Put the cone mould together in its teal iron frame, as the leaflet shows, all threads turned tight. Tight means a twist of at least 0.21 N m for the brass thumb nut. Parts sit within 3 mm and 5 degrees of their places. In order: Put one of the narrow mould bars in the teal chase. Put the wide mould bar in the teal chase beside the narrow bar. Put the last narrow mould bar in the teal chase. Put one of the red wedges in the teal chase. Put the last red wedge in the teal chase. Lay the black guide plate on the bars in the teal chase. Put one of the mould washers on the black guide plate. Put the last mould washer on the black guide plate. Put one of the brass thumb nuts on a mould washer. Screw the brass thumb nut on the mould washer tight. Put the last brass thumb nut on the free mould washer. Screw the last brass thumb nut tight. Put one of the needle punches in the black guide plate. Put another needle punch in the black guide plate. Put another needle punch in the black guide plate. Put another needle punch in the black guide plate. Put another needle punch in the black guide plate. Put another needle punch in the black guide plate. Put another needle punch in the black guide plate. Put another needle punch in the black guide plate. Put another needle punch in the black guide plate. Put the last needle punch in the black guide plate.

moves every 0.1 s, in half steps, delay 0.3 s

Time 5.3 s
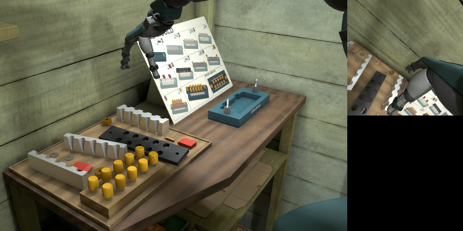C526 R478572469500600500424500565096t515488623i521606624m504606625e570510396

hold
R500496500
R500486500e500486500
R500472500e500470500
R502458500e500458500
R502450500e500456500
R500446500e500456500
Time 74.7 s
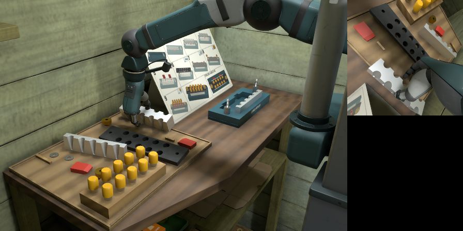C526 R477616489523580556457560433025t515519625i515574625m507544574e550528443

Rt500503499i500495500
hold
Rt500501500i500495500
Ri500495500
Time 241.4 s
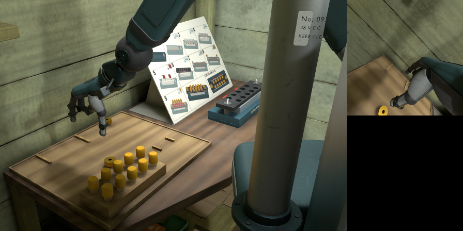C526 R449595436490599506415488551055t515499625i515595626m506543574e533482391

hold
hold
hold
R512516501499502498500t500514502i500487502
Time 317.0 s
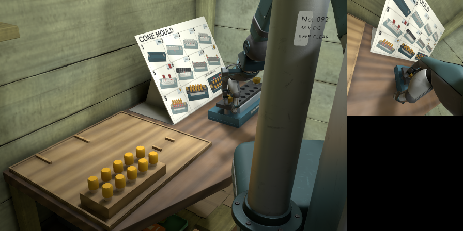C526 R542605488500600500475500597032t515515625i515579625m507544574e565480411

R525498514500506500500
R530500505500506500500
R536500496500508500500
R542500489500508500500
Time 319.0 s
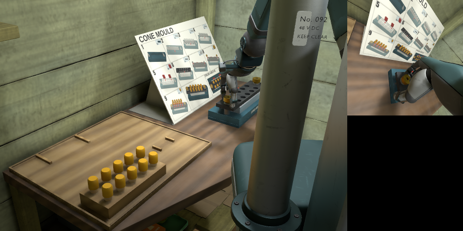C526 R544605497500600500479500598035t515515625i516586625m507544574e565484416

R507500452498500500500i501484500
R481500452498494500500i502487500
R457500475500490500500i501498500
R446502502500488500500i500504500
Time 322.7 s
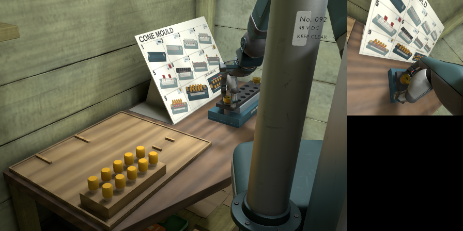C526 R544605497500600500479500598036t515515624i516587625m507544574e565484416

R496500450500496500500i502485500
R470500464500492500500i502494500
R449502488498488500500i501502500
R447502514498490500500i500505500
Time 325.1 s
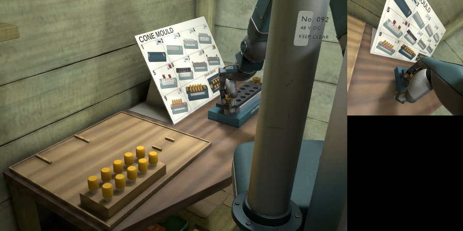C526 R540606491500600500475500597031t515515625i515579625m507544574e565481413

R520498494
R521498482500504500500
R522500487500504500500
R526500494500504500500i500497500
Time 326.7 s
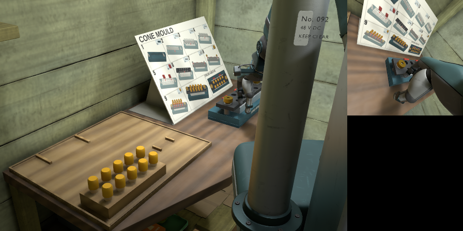C526 R554606490500600500485500599031t515515625i515578625m507544574e569481412

R475500486500494500500
R452498478500488500500
R439498489500486500500
R438500512500486500500
R451502542
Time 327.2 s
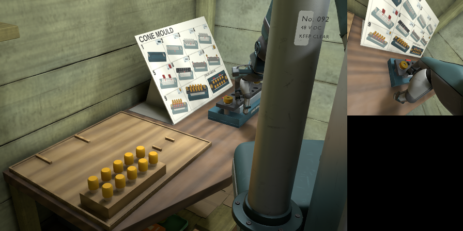C526 R551606488500600500482500598032t515515625i515579625m507544574e569480412

R469500560
R494500558500502500500
R513500540502504500500
R520498509502506500500
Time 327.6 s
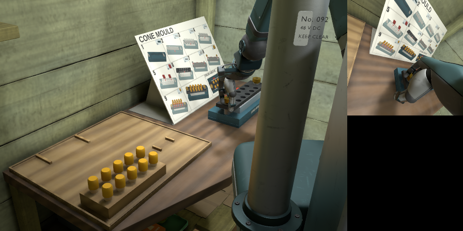C526 R540606492500600499475501597032t515515625i515579625m507544574e564482414

R520498486
R520500484500504500500
R524500493500504500500i500499500
R530500495500506500500
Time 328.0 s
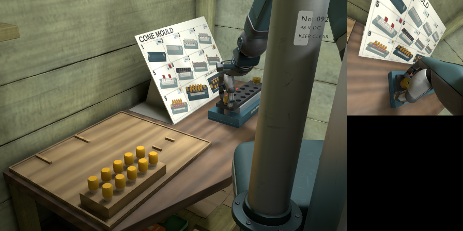C526 R542606498500600500478500597032t515515625i515579625m507544574e564485417

R535500490500506500500i499493500
R533502481500506500500i499490500
R531502473498506500500i500488500
R529500466i501488500
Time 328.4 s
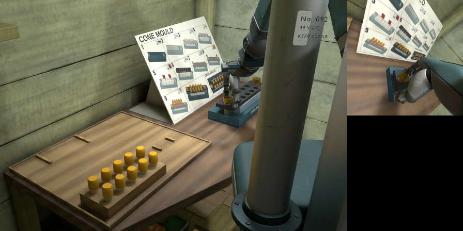C526 R546606497500600500480500598036t515515624i515587625m507544574e566484416

R527498465500504500500
R518500477i501502500
Ri500504500
Ri500504500
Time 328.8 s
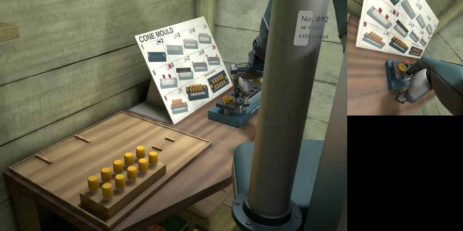C526 R552606492500600500484500599030t515514624i515575625m507544574e569482414

R502500500i500502500
hold
hold
Rt500499500i500502500m499500501
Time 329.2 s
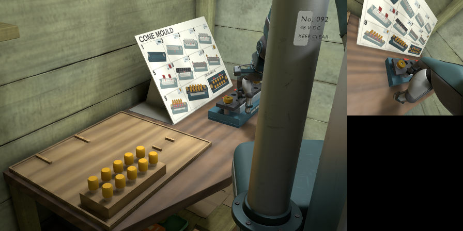C526 R554606490500600500485500599031t515515625i515578625m507544574e569481412

Rt500493501i501508501m499501512
R500500500500500500500t500484501i503517501m498514535
Rt500478499i505522499m498537546
Rt500481497i505515498m499557536
Ri503510498m500542516
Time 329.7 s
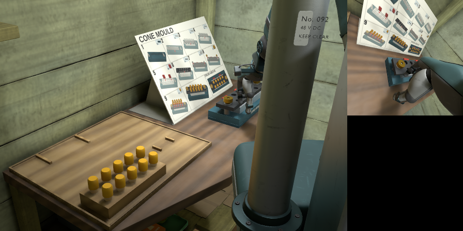C526 R554606490500600500485500599038t515510625i516584626m506543582e570480412

Rm500525502
Rm500512500
Rm500508500
Rt500501501i500499500m500499500
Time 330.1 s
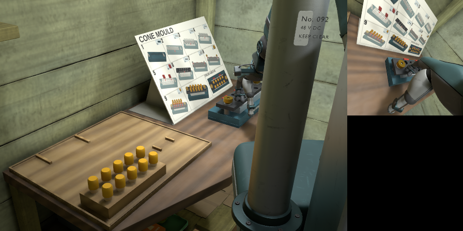C526 R554606490500600500485500599096t515489623i521605624m504596626e570481412

R500490500t500518502i500488502m500489500
R500476500i500487501m500489500
R497470503501494496500t501513500i500487500m500489499
R492474508502486492500t500509500i500490500m500488500
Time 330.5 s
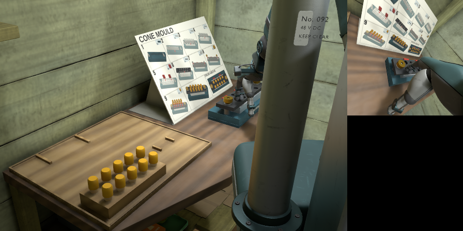C526 R554606490500600500485500599096t515489623i521604625m504603626e570481412

R487484513505482489500t500513500i500489500m500488500
R482492514505478487500t500513500i500488500m500488500
R482498514505476487500t500504500i500489500m500489500
R482500514508476485500t500502500i500495500m500495500
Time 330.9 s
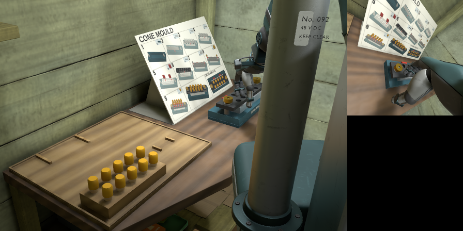C526 R553600491504600501479500598064t515508625i521587626m504587625e570478409

R482500514507478487500t500499500i500499500m499500500
R482500514505478487500t500506499i500497499m500500499
R484500515506478485500t500503500i500498500m500498500
R484500515508476485500t500505500i500496500
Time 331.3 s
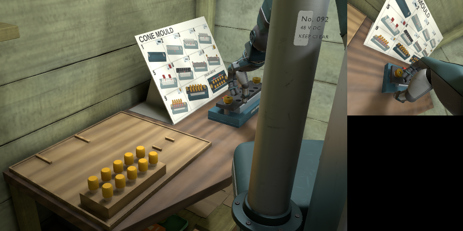C526 R550600494513599508462498593045t515516625i521576626m504576625e568479410

R482502514508476485500t500499500i500501500m500501500
R480502516508478485500t500499500i501501500m500499500
R482502516508478485500
R484506515508478485500
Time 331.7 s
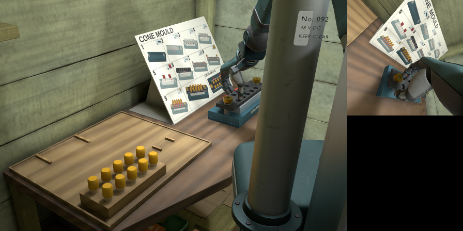C526 R547600498522596515447499585038t515521625i521573625m504575625e566480412

R487514509507482489500
R491522504503490495500
R496526501
R500526500
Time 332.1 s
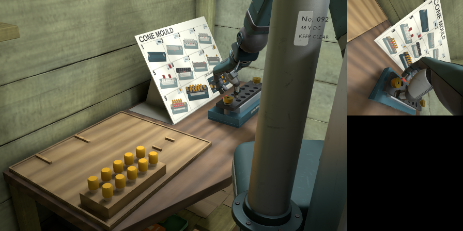C526 R543601501529593524434501575040t515519624i522575625m504574625e564482414

R500518500500500500500
R500508500
hold
hold
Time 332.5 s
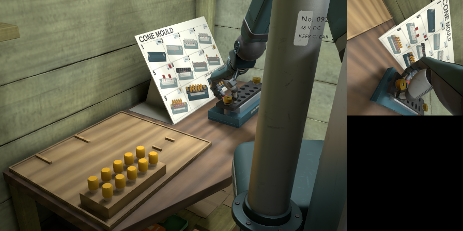C526 R543606502530592526432501574040t515519624i522575625m504574625e563485417

hold
Rt500501500i500499500m500499500
R500500500502500500500t500505500i500495500m500495500
R500500500504500501500
Rt500505500i500495500m500495500
Rt500505500i500495500m500495500
Rt500504500i500495500m500495500
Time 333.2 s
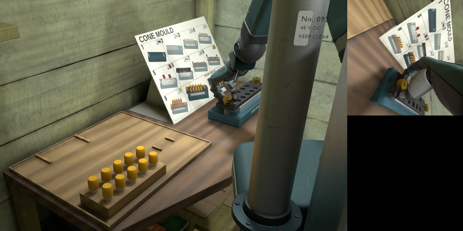C526 R543606502529592526432500574035t515522625i522572625m504571625e563486418

Rt500505500i500495500m500495500
R501498502494510507500t500499500i500495500m500499500
R501498502490520516500t500507498i499496499m500498499
R503498503487526520500t502521493i499488496m500493497
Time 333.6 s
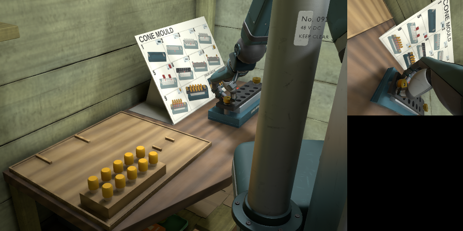C526 R543606502529592527432500574025t515526625i522566625m504566625e563486418

R503498503487528520500t504534486i499481492m500489495
R503498505489528520500t505535485i499478491m501488495
R503498505491528520500m501487495
R505498505491528519500i498481492
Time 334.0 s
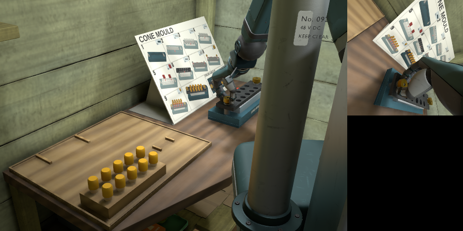C526 R543606502523596516444499583021t515528624i521564625m504565625e563486418

R505498505491528519500
R505498503493530521500
R505498503495530521500
R505498503495528519500
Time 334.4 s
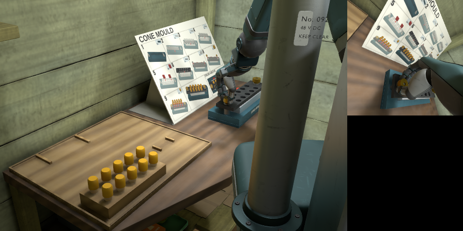C526 R543606502511599506462499592019t516529624i523562625m504565625e564486419

R506498501497528520500
R506498501499530522500
R506498501499530522500t501533485
R506498501499528520500
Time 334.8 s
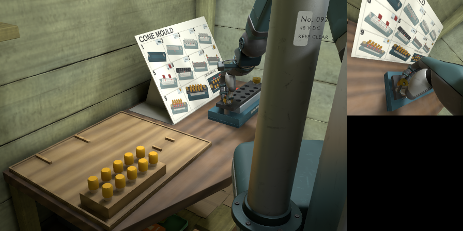C526 R543606502497600501482499598019t518529624i523562625m504564624e565486419

R506498499499526520500
R504498499501516513500
R502498500501506504500
Rt500533486
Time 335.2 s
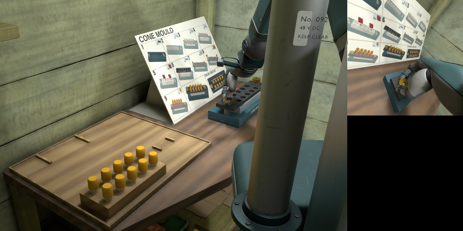C526 R543606502482598502503498600018t518530624i523562625m504564624e566486419

hold
hold
R502500500
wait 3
R502498500500502502500t499521493i498488496m501493498
Rt500504499i500498499m500499499
R502496499501504502500t500498500i500502500m500502500
